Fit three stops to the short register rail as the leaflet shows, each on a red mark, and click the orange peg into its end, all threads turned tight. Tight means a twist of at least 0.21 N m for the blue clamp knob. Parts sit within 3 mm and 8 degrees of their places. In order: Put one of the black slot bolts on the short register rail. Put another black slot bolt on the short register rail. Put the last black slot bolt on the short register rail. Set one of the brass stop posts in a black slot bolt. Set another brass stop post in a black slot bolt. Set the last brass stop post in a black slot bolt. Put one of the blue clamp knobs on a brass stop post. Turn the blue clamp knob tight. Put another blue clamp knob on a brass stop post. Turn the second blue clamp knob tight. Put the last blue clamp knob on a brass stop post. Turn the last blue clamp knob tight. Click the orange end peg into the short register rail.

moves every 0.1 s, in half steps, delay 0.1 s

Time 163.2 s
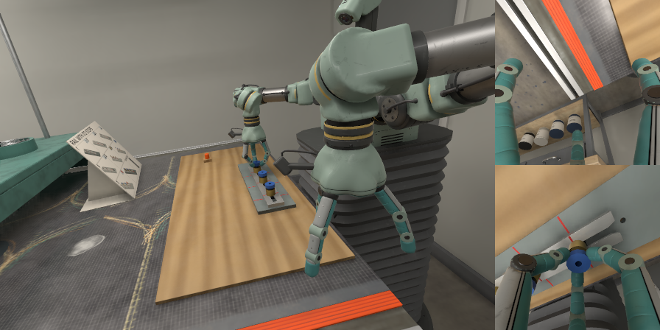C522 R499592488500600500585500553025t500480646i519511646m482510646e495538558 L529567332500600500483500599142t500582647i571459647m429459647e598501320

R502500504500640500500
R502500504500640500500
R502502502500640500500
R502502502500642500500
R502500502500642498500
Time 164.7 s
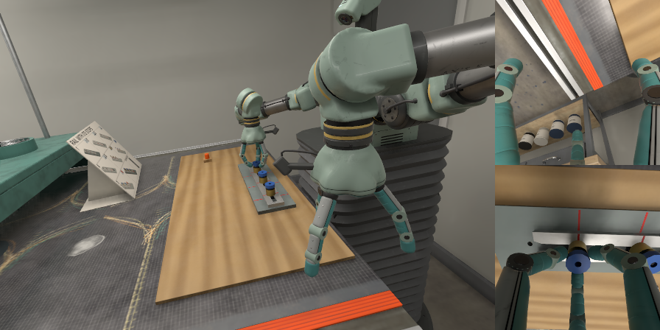C522 R499593488500600500468500405036t500474646i523513646m478513646e496557554 L529567332500600500483500599142t500582647i571459647m429459647e598502320

R502498502500486500500
R502498502500444500500
R502498502500402500500
R502496502500374500500
R502496502500364500500
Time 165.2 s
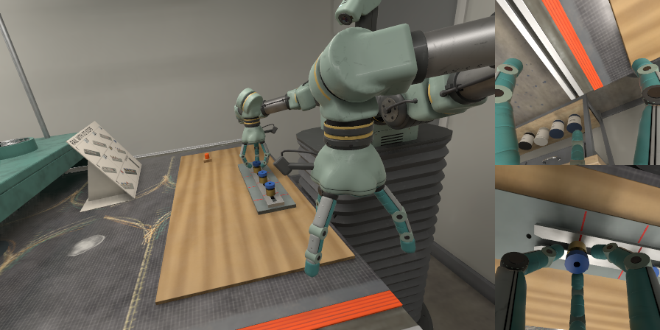C522 R499593488500600500495500400041t500471646i524514646m476514647e495554555 L529567332500600500483500599142t500582647i571459647m429459647e598502320

R502496502500362500500
R502498502500362500500
R502498502500362498500i500500501
R502498502500362498500
R500496502498362500500
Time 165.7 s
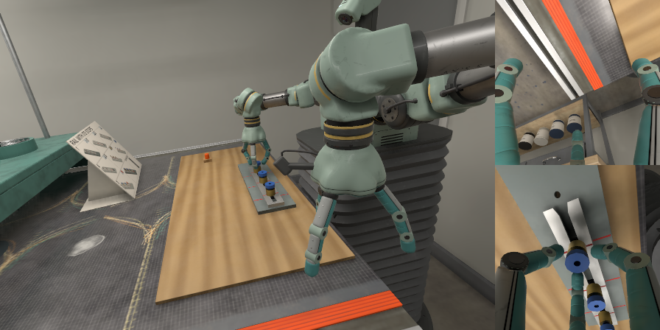C522 R499593488500600501583501444041t500471646i524514646m476514647e495545557 L529567332500600500483500599142t500582647i571459647m429459647e598502320

R500496504498362500500
R502496504500362500500
R502498502500360500500
R502498502500360500500
R502498502500362500500
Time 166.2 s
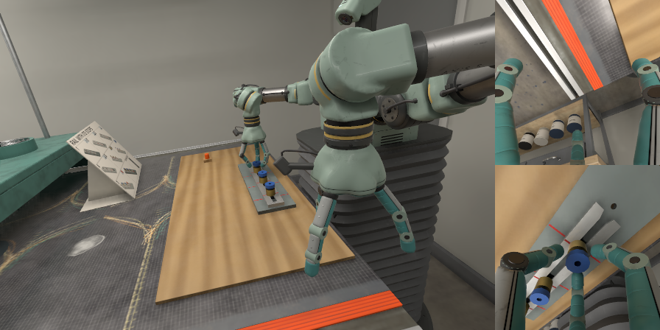C522 R499592488500600500590500544041t500471646i524514647m476514647e495536558 L529567332500600500483500599142t500582647i571459647m429459647e598502320

R502496502500362500500
R502496502500362500500
R502496502498362500500
R502498502498362500500
R502498502500362500500
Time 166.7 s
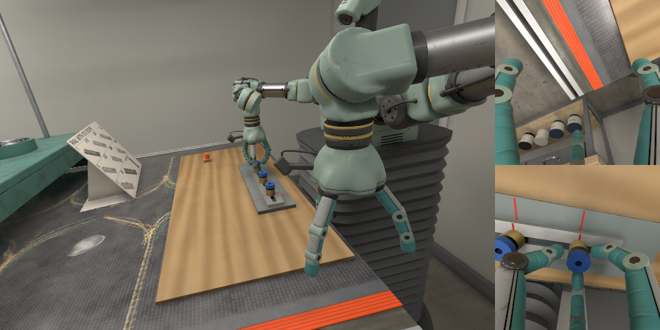C522 R499592488500600500497500600041t500471646i524514647m476514647e495527558 L529567332500600500483500599142t500582647i571459647m429459647e598502320

R500498502500360500500
R500498502500360500500
R502498502500362500500
R502496502500362500500
R502496502500362500500
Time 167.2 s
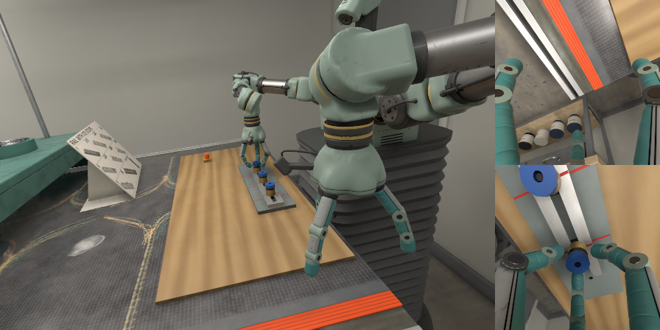C522 R499592488500600500418500557041t500471646i524514647m476514647e496522557 L529567332500600500483500599142t500582647i571459647m429459647e598502320

R502496502500362500500
R502498502500362500500t500505500i495497500m504497500
R502498502500360500500
R502498502500374500500i495497500m504497500
R502496502500416500500t500505500i496498499m504498500
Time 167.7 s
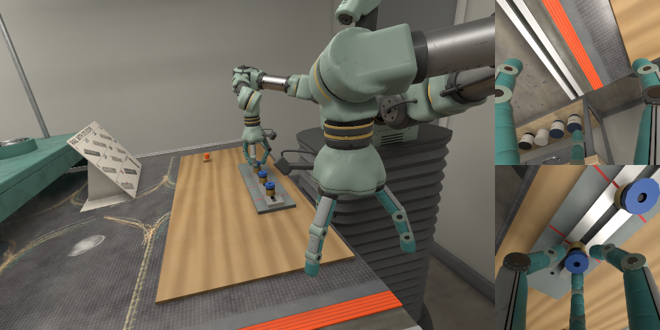C522 R499592488500600500409500458034t500475646i521513647m478512647e496516556 L529567332500600500483500599142t500582647i571459647m429459647e598502320

Rt500504498i494496497m506497497
Rt500510496i486492493m515492493
hold
R502498502500500500500t500510496
Ri487493493m513493493
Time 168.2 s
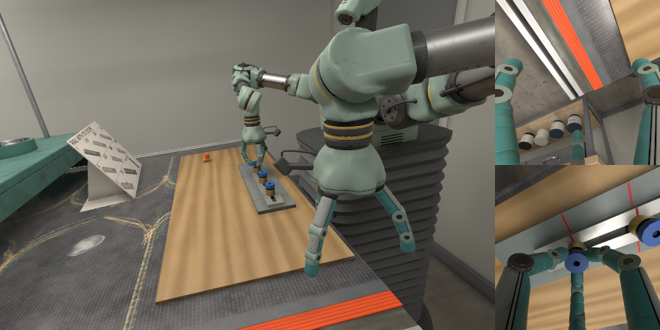C522 R499592488500600500431500428026t500478646i517510646m481510646e496514555 L529567332500600500483500599142t500582647i571459647m429459647e598502320

R502498502500518500500i488493494
R500498502500560500500
R500498504500602500500
R500498504500628500500
R502498504500636500500
